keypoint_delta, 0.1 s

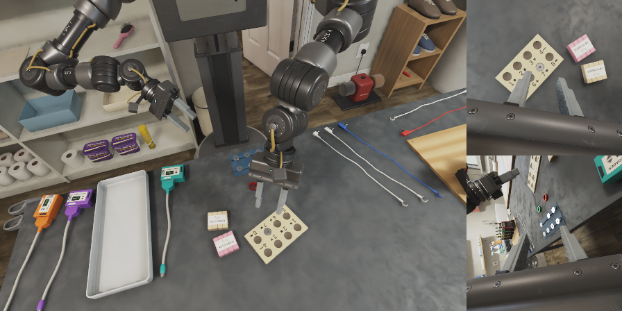R -182 498 515, 71 49 -50, -56 83 0, 50. L 34 540 256, -17 88 -44, -93 0 38, 40. Camera 1479, -8 79 60, 100 10 0

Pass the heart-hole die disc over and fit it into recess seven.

done
